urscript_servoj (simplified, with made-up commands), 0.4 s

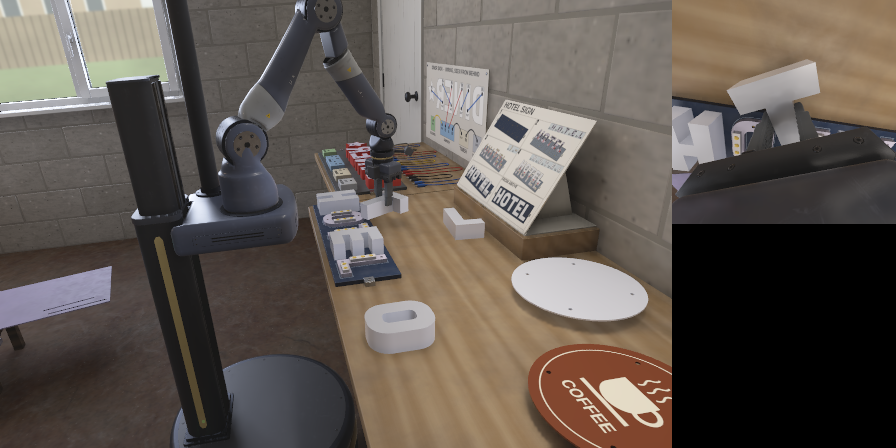R joints -15 44 102 1 34 -12, 440 105 83, 0 0 -100, 45 -89 0, 31. Torso joints 565. Base. Camera 151 -1136 540, 10 92 -38, 99 -14 -7
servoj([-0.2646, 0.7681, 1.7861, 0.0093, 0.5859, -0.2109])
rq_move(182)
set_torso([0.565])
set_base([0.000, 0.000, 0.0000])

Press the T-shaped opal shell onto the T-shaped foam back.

servoj([-0.2012, 0.6585, 2.0377, -0.0006, 0.4471, 0.0344])
rq_move(223)
